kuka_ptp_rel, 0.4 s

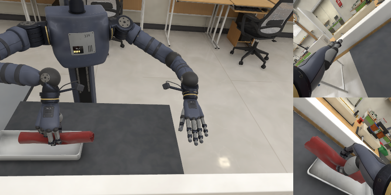R joints 95 44 -93 109 -124 84 -96, 576 -181 87, 1 0 -100, 96 -28 1, 28, tips 15 22 125, 24 65 126, 6 65 126, -10 43 56, -22 42 51. L joints 55 47 -40 83 62 -51 2, 703 299 80, 32 -12 -94, -88 32 -34, 28, tips 56 -104 74, 27 -144 97, 4 -150 106, -17 -142 102, -40 -123 85. Torso joints 616. Base. Camera 1142 -124 739, -68 35 -65, 38 92 9

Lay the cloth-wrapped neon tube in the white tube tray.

R: PTP_REL {A1 -0.05, A2 12.53, A3 0.13, A4 6.88, A5 -0.15, A6 -1.25, A7 -2.95}
R: GRIP(12.9)
L: PTP_REL {A1 0.00, A2 -0.04, A3 0.01, A4 -0.22, A5 0.15, A6 0.08, A7 -0.20}
